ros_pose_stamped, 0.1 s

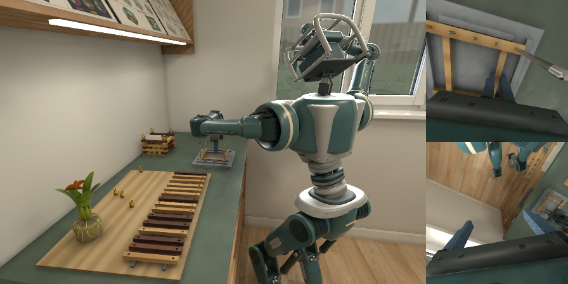R 302 -183 457, 0 0 -100, 0 100 0, 110. L 551 182 41, 2 -2 -100, 79 -62 3, 11. Base. Camera -574 776 550, 84 -43 -34, -46 -89 -2
right_pose: {position: {x: 0.3019, y: -0.1827, z: 0.4574}, orientation: {x: 0.000, y: 1.000, z: 0.000, w: 0.000}}
right_gripper: {position: 0.1100}
left_pose: {position: {x: 0.5510, y: 0.1824, z: 0.0407}, orientation: {x: 0.899, y: 0.438, z: 0.005, w: 0.013}}
left_gripper: {position: 0.0114}
base: {forward: 0.0000, left: 0.0000, turn_left: 0.000}

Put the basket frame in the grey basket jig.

right_pose: {position: {x: 0.3017, y: -0.1826, z: 0.4575}, orientation: {x: 0.000, y: 1.000, z: 0.000, w: 0.000}}
left_pose: {position: {x: 0.5513, y: 0.1822, z: 0.0362}, orientation: {x: 0.899, y: 0.438, z: 0.000, w: 0.000}}
left_gripper: {position: 0.0000}
base: {forward: -0.0001, left: 0.0001, turn_left: 0.000}
